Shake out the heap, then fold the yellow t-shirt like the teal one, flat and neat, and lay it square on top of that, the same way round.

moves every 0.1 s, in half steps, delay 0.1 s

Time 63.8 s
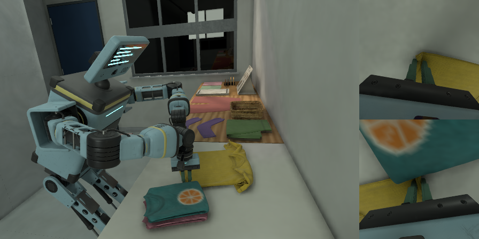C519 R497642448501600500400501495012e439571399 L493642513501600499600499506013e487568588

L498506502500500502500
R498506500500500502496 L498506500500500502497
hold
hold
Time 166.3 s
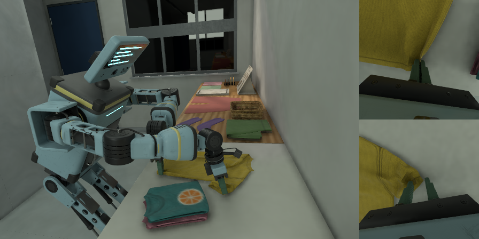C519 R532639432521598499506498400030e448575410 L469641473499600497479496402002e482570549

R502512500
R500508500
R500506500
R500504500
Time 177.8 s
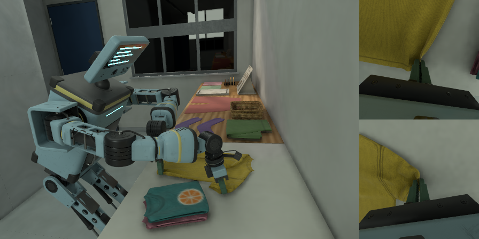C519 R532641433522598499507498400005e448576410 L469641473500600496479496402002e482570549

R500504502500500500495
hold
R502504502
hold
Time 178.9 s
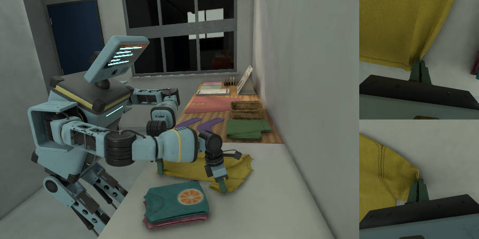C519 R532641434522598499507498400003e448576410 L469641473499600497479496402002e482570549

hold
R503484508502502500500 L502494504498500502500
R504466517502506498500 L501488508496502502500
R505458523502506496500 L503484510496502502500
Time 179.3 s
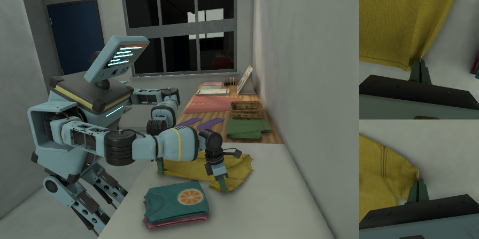C519 R533639435522598500506499400003e448576410 L469640473499600495479495402002e482570550

R505462523504506497500 L503484510496500502500
R505464523504506497500 L501486510496500502500
R505464525504506497500 L503486510496500502500
R507460529504506497500 L503484510494500501500
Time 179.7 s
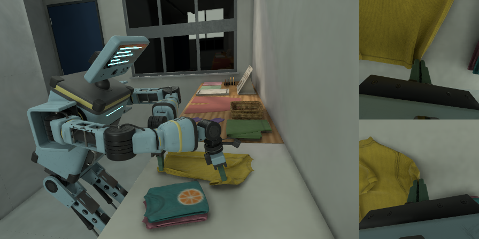C519 R534630440525597501501501400003e448572411 L469637476498600492478492403002e484569554

R507460529505508495500 L503484512492500501500
R506462531505508495500 L503484512492500501500
R508464533507508495500 L503484512494500503500
R510464535507508493500 L502484514494500503500
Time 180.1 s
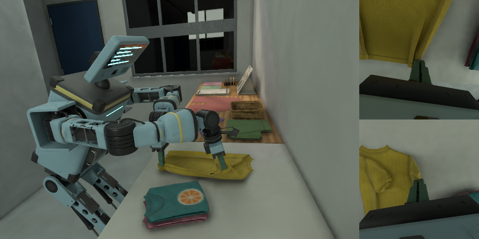C519 R535621446529596503496505400003e449568412 L470633478497599486479486403002e485568560

R508468533505508493500 L502486514492500501500
R508470535505508495500e505478513 L502486514492500501500
R508470537507508495500e508482515 L502486514492500503500
R510474535509508493500e503490508 L504488515492500503500
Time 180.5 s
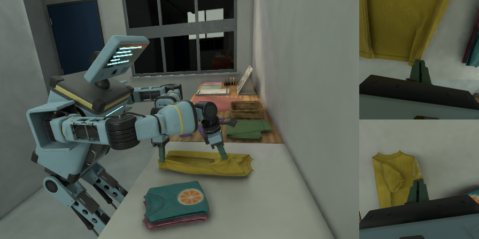C519 R537614454534594505490509401003e451564415 L471630482496598481479480404002e487567566

R510478535507508493500 L504490515492500501500
R510480537507508493500 L503492512492500501500
R508488537507508493500 L502494514492500503500
R508498535507508495500 L502498514492500503500
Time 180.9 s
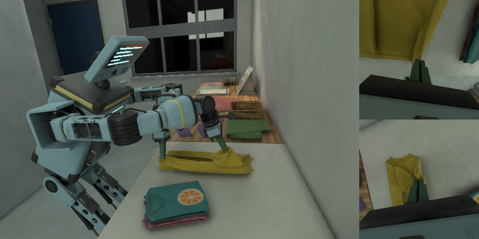C519 R539610462539592508484516402003e452562417 L471628485494597475479474406002e487567573

R510506537509508495500 L502502514492500501500
R510516537509508493500 L504504515492500501500
R510522537507508493500 L504506515492500503500
R510524535507508493500 L502506514492500503500
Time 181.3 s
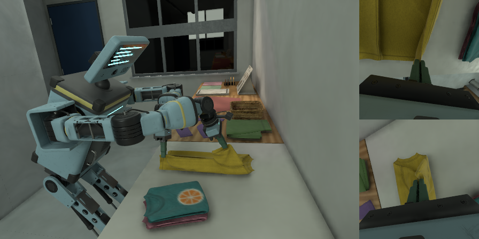C519 R541612470543589511479522405003e453564420 L472628488493595469480468408002e488569580

R510526535509508495500 L502508514492500501500
R508528535509508495500 L502508514492500501500
R508528535507508493500 L504510515492500503500
R508530533507506495500 L504514515492500503500
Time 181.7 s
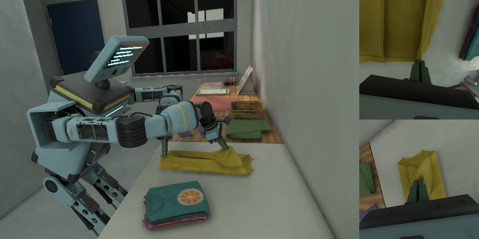C519 R543618479549586514474529408003e456568425 L472630492491592462480461410002e487573588

R508530533507506495500 L503516512494500501500
R508532531509508495500 L503514512494500501500
R507532529509508495500 L501514512492500501500
R507528527507506495500 L503512510492500501500
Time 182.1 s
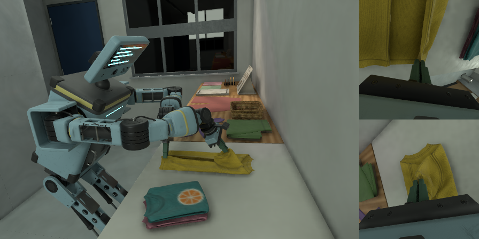C519 R545624485552584515471534411003e457572428 L473633494491590458481457412002e486576592

R507526527505504495500 L503512510494500501500
R505524523504504497500 L501512510496500502500
R505524523506504497500 L501510508496500502500
R506524521506504497500 L503508508496500502500
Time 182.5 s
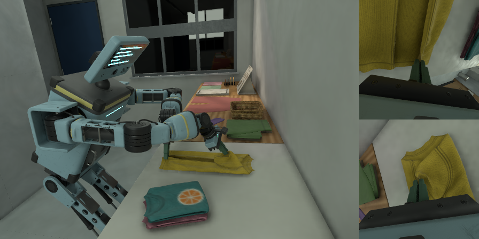C519 R546630491555582517469539413003e458576431 L473636496490588454481453414002e485579597

R504520517504504497500 L501508506496500502500
R503512510 L502506504
L502502502498500500500
R500500500
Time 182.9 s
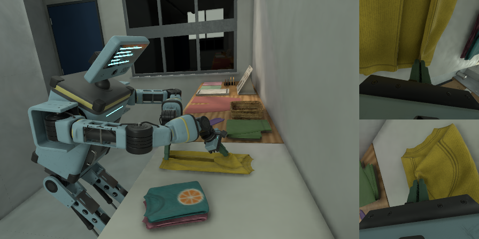C519 R547634494557580518468542415003e458579434 L474637498489587452481450415002e484581600

hold
hold
R500508500 L500504500
R500516500 L500510500
R500516500 L500510500
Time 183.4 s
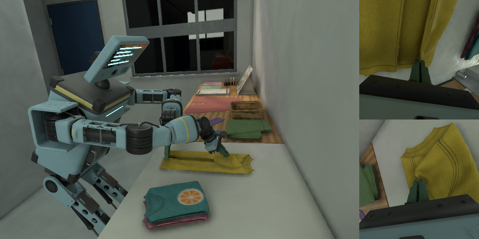C519 R547635494557580518468542415003e458579434 L474638498489587451481450415002e484581600

R500510500500502500514 L500506500500500500514
R500504500500502500505 L500502500500498500506e500496498
R500500500500500500509 L500500502500498500506e500494498
R502498502 L500498504e500494504
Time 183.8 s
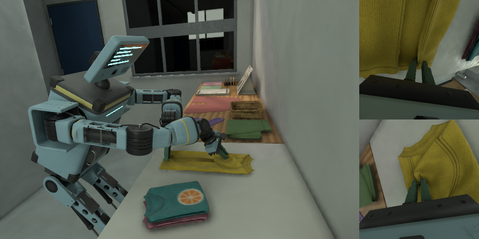C519 R547636494557580518467542415012e458580434 L474639498490587451482450415011e484581600

R502498504500500500505 L502498504500500500506
R499496506 L501496506
R499494506 L503494508
R503488510 L502486516
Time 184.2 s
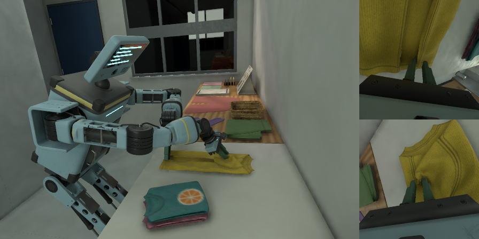C519 R547636495557580517467542415017e458580435 L474638499490587451482450415017e484580601

R504482515500500500505 L503480523500500500504
R502476514 L505478523
R503472512 L506478521502500500497
R501472506502504502500 L506484515508500499500
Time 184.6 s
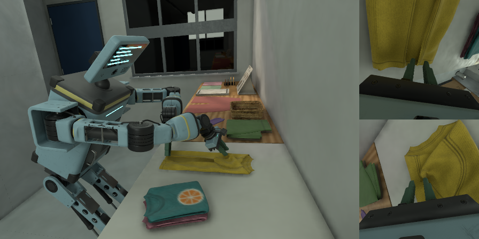C519 R547631498557580518467542415022e459578438 L475633504490587452482451415021e482577607

R498476496505508505500 L507492507514500498494
R498476486505510507500 L508496503519500496500
R496476479505512507503 L510494503521500496497
R493478475505512507500 L510494503519500496500
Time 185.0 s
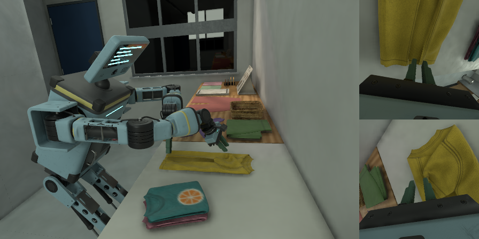C519 R547626496555582517460543419022e459575437 L477632505492592461481461410012e484574603

R492480469505510509503 L510496503519502494500
R491476461505510507500 L510498501521500494500
R489476454505512507500 L510496499521500496496
R488480448505512507500 L510496499519500496500
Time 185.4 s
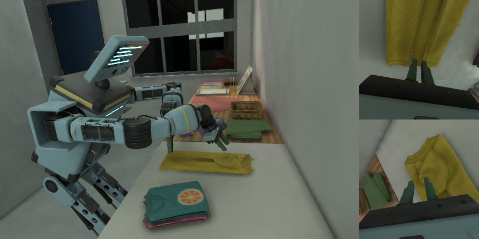C519 R545621489552584515451544424027e458573432 L479631506495597476480475405006e486570596

R487480442505510507500 L512498499519500496500
R486478434505510509500 L510498497519500496500
R485478426505512509504 L511498495519500494495
R483478421505510507500 L513500494519500494500e502476452
